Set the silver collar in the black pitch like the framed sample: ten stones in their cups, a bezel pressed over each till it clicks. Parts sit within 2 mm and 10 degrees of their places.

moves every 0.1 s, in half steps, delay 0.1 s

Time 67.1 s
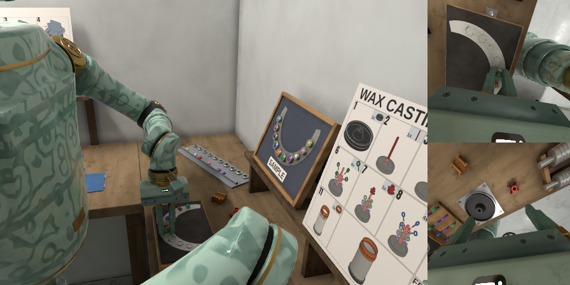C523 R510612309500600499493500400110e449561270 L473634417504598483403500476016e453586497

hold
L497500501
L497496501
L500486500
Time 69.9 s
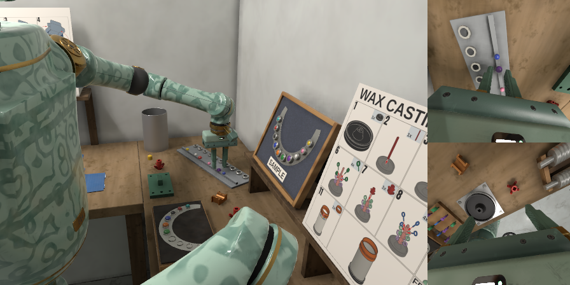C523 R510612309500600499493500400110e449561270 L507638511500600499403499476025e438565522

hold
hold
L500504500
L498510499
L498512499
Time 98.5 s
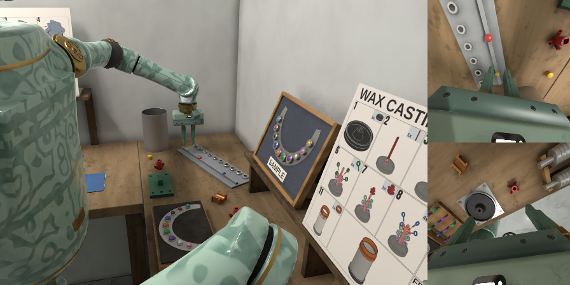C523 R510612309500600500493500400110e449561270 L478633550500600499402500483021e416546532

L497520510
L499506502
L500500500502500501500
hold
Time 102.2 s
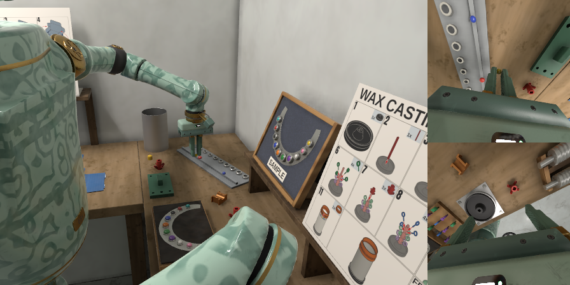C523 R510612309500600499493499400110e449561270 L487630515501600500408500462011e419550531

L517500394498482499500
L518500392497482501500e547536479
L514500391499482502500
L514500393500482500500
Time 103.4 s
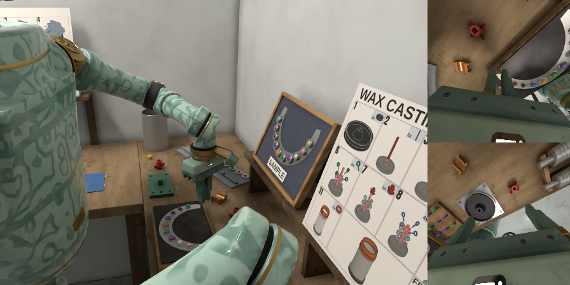C523 R510612309500600499493499400110e449561270 L496630443501600500431500427011e455573507

L495500391498482499500
L495498393498482499500
L495500398498482499500
L494502408498484499500e530514421
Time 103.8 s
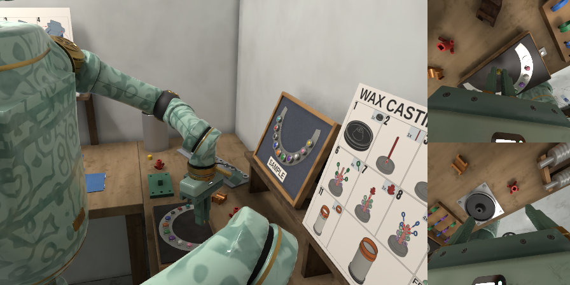C523 R510612309500600499493499400110e449561270 L495630419501600500442500419011e467576489

L493508430500490500500e515516440
L495512458500494500500
L498510480
hold
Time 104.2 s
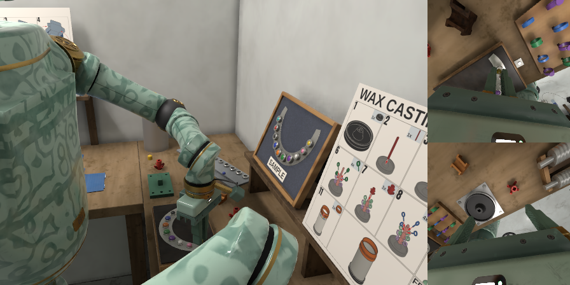C523 R510612309500600499493499400110e449561270 L494632406500600500448500414011e471579476

L498500499498500499500
hold
hold
hold
L497504501
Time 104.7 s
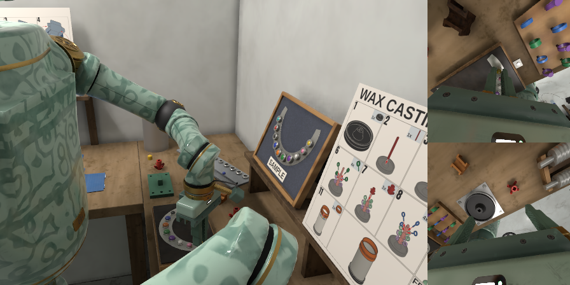C523 R510612309500600500493500400110e449561270 L494632406501600499448500414011e471579475

L497508501
L497510501
L498508499
L500506500
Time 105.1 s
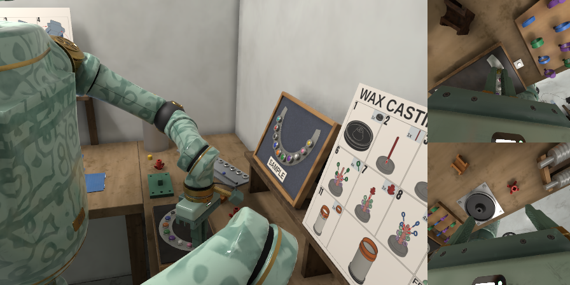C523 R510612309500600500493500400110e449561270 L494634406501600499448500414011e471580475

hold
L500502500
hold
hold
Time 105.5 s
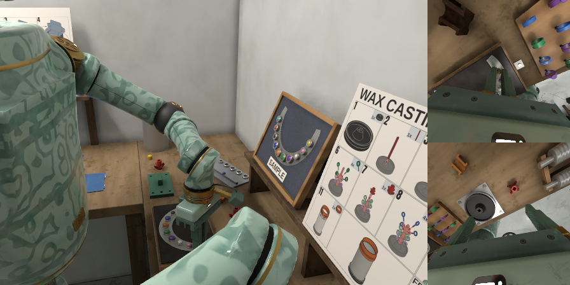C523 R510612309500600499493500400110e449561270 L494635406501600499448500414011e470581475

L498500499500500500506
hold
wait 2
L500494500
L500486500
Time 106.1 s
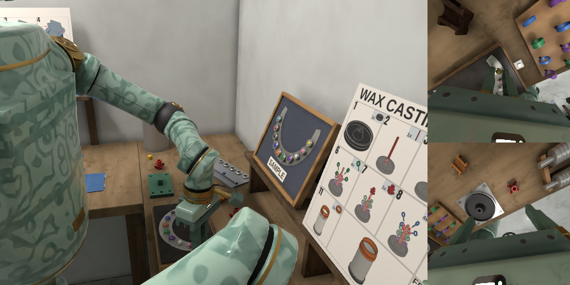C523 R510612309500600500493500400110e449561270 L494635406501600499448500414017e470581475

L501478515500504500500
L505476544500512500500
L508480572500520500510
L512490592500526500500
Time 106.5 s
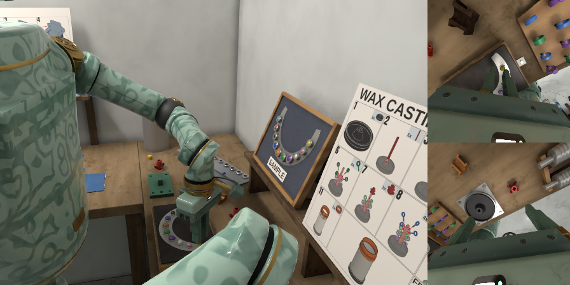C523 R510612309500600500493500400110e449561270 L494631410501600499445500417017e470578479

L513498603500528500500e460496578
L512500605500528500500
L512500605502530501500
L514500605502530501500
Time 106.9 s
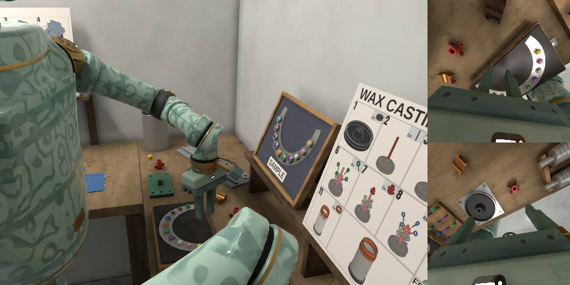C523 R510612309500600500493500400110e449561270 L497630432501600499429500430027e462576497

L514500607500530500500
L512500607500530500500
L512500607500530500500
L512500605502530501500
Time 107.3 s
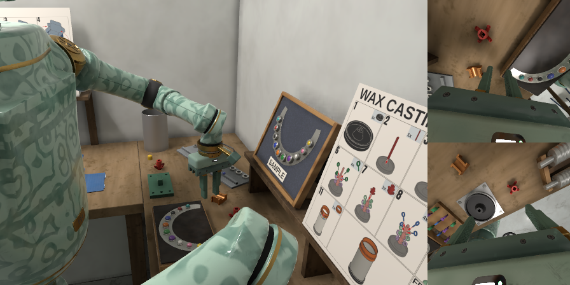C523 R510612309500600500493500400110e449561270 L500630455501600499414500448027e451572510

L514498605502530501500
L514498605500530500500
L514498605501530498500
L512500607501530498500
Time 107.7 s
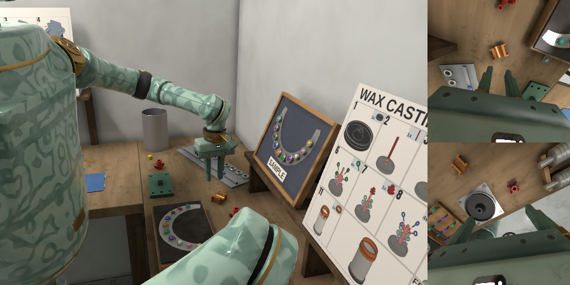C523 R510612309500600500493500400110e449561270 L503630479500600499405499469027e442567519

L512500607500530500500
L512498605502530501500
L512500605503530499500
L514502605501530498500
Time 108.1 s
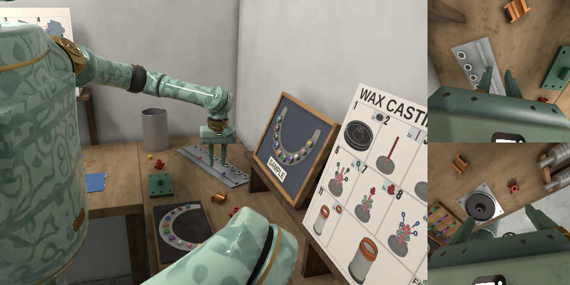C523 R510612309500600500493500400110e449561270 L506630502499600499400499492027e437563523

L514508601500528500500
L510522592500526500500
L509532570503522499500
L506534540503512499500
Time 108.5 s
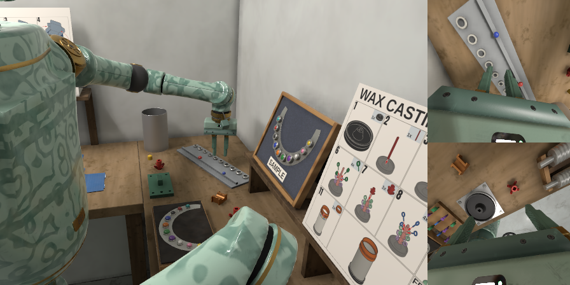C523 R510612309500600500493500400110e449561270 L508632525499600498401499513027e437564522

L503526518503506499500
hold
hold
hold
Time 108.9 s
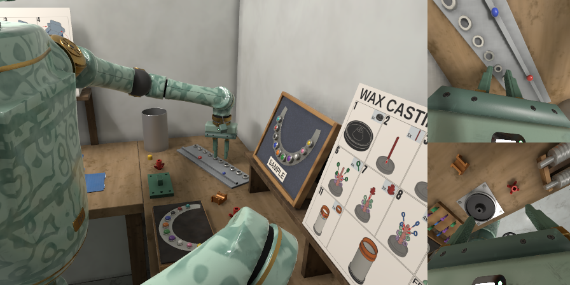C523 R510612309500600499493500400110e449561270 L509638530500600499402500519027e439566521

hold
hold
hold
L500508500
L502516501
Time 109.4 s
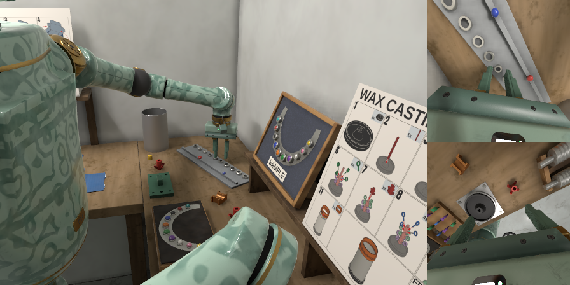C523 R510612309500600499493500400110e449561270 L509638530500600500402500519027e439566521

L502520501
L500516500
L498510499500500500500
hold
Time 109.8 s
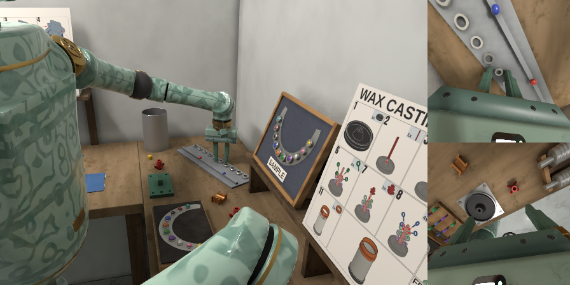C523 R510612309500600499493500400110e449561270 L509642530500600499402500519027e440568519

L500500500
L500500500500500500473
hold
hold
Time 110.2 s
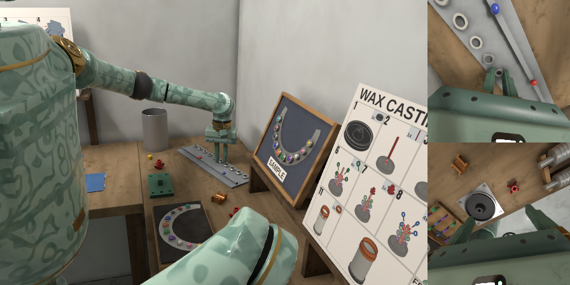C523 R510612309500600499493500400110e449561270 L509642530500600499402500519017e440568519

L500498500
hold
L500492500
L500486500
L498472499
L498462499
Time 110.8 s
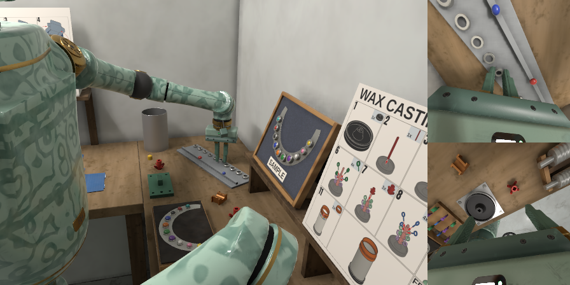C523 R510612309500600499493499400110e449561270 L510641530500600499402500519017e440568519

L499472502
hold
L500500500
hold
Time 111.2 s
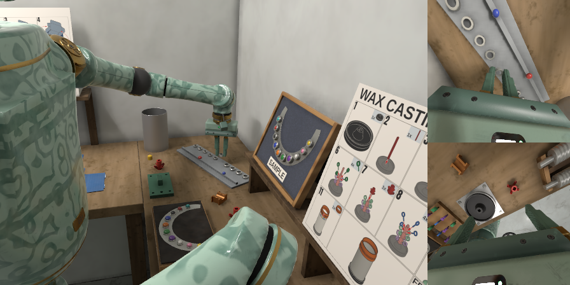C523 R510612309500600499493500400110e449561270 L509636531500600499402500519017e439566521

L497496497
L495482484500502500500
L490468467500504500500
L479470441500508500500
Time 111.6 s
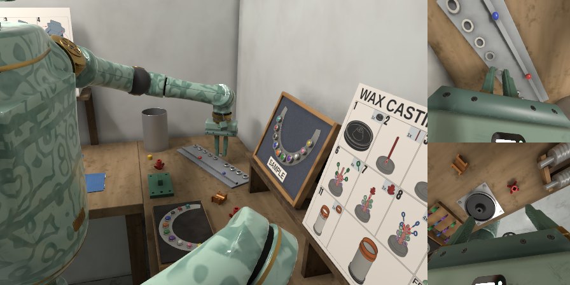C523 R510612309500600499493499400110e449561270 L509634529500600499402500520017e438565522

L473482415498510499500
L468492404497512501500
L467498399499512502500
L468500397499512502500
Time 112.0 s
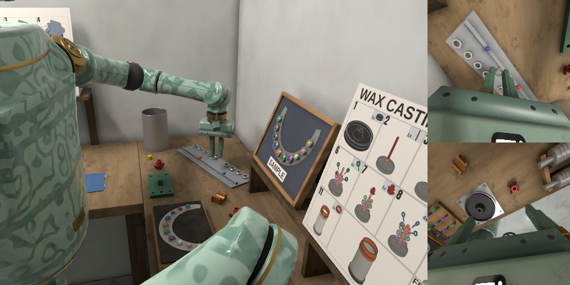C523 R510612309500600499493500400110e449561270 L504630512500600500404500527017e433562525

L468500397497512501500
L468500397497512501500
L468500397499512502500
L470500398500512500500
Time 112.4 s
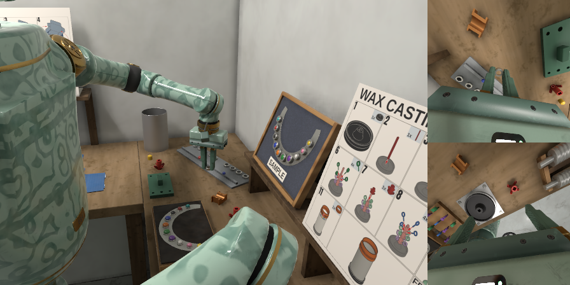C523 R510612309500600499493499400110e449561270 L497630490500600500406500535017e434564524

L469500400500512500500
L467500399497512501500
L467500399497512501500
L470500404500512500500
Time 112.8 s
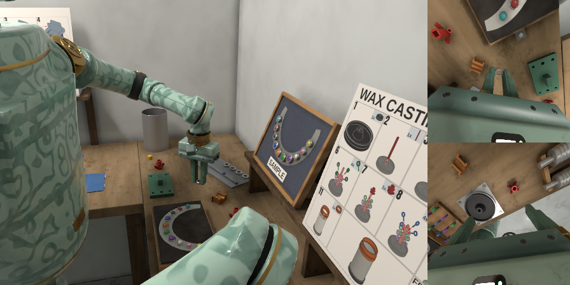C523 R510612309500600499493499400110e449561270 L490630467500600499410500544017e439569519

L473502414500510500500
L479508434499508502500
L486512460
L494508481498502499500
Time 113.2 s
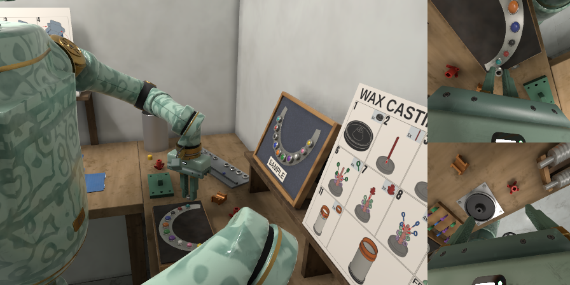C523 R510612309500600499493499400110e449561270 L485631449499600500414500551017e447575511

hold
hold
L499500502
hold
hold
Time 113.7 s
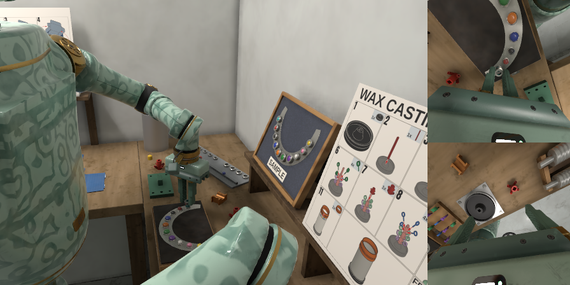C523 R510612309500600500493500400110e449561270 L484632447500600499414500551017e448577510

L499504502
L501510503
L499512502
L498510499
L500506500
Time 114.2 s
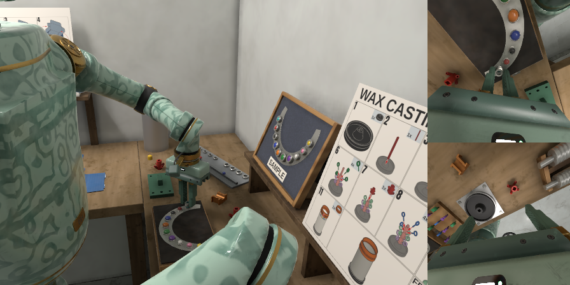C523 R510612309500600499493500400110e449561270 L484634447499600499414500551017e447577510

L501502503
L499500504
L497500503
L496500499
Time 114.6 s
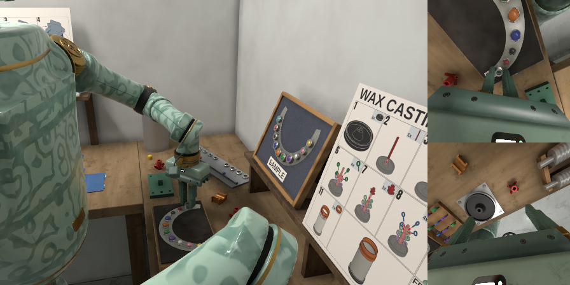C523 R510612309500600500493500400110e449561270 L484634447500600499414500551017e447578510

L497500495
hold
L503502497
L504502499
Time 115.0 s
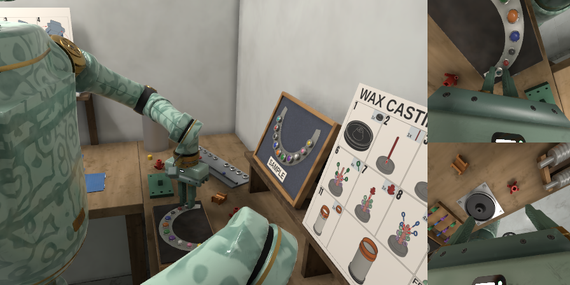C523 R510612309500600499493500400110e449561270 L484634447500600499414500551017e447578510

L504500501
L501498503
L501498504
L499502504
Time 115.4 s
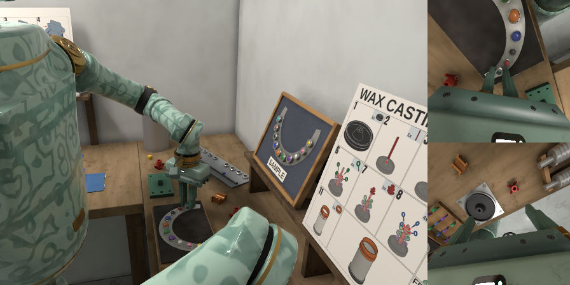C523 R510612309500600500493500400110e449561270 L484635447499600499414500551017e447578510

L499504502
hold
hold
L500504500
L500508500
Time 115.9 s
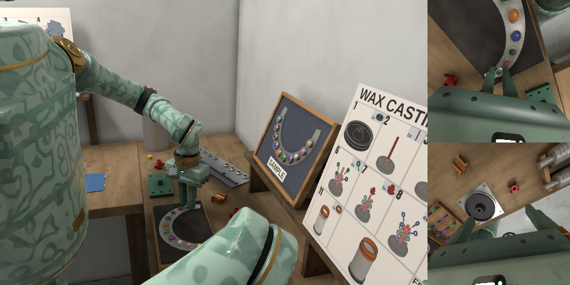C523 R510612309500600500493500400110e449561270 L484635447500600499414500551017e447578510

L500510500
L500514500
hold
L499510502
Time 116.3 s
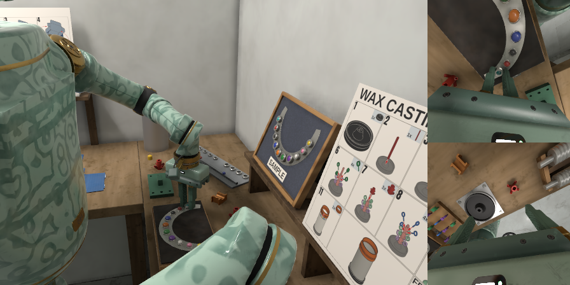C523 R510612309500600500493500400110e449561270 L484635447500600499414500551017e447578509

L499504502
L499496502
L499494502
hold
hold
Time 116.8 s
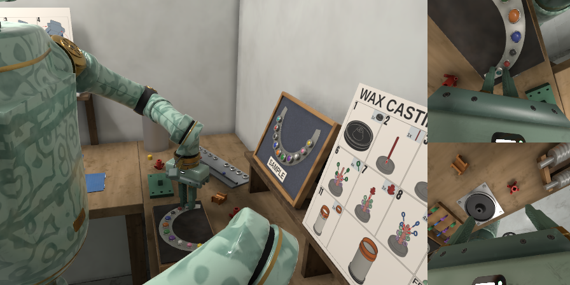C523 R510612309500600500493500400110e449561270 L484635447499600499414500551017e447578510

hold
L499494502502500501510
L499494502502500501506
L500494500
L501490498
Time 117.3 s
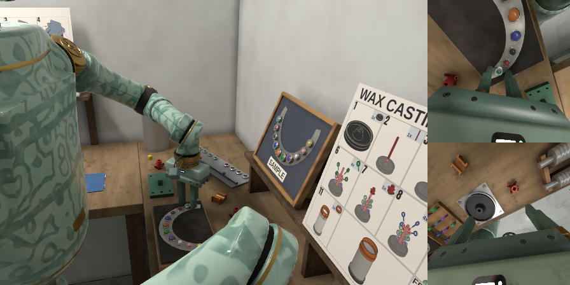C523 R510612309500600499493499400110e449561270 L484635447499600500414500551023e447578510

L501482504
L505478529500498500500
L513478559500496500504
L519486584498494499500e459472541
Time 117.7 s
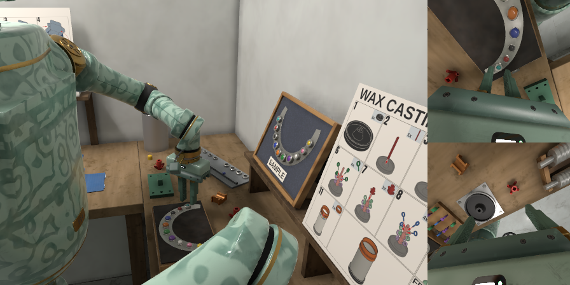C523 R510612309500600500493500400110e449561270 L485631450499600500414500551023e447575512

L522496600498492499500
L522500606500490500500
L524500609502490501500
L524500607502492501500
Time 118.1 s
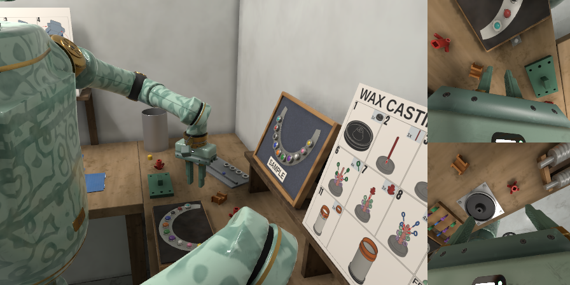C523 R510612309500600500493500400110e449561270 L490630470499600499411500546027e437568521

L522498606501492498500
L522498608501490498500
L522498608500490500500
L524498607500492500500
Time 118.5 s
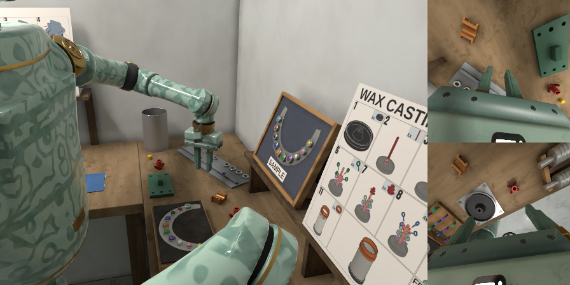C523 R510612309500600500493500400110e449561270 L495630494499600499408500539027e431562526

L524500607501492498500
L522500606503490499500
L523504604503490499500
L523516598502492501500
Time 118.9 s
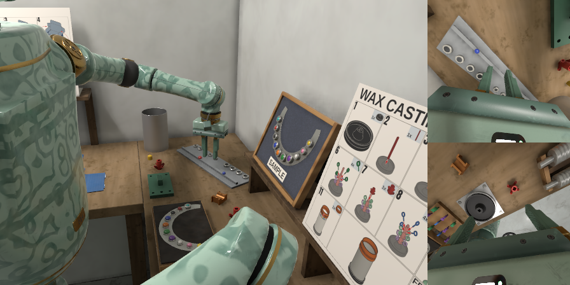C523 R510612309500600500493500400110e449561270 L500630518499600499406500533027e430560527

L521528585500494500500
L513534559503496499500
L507532532503496499500
L503518511
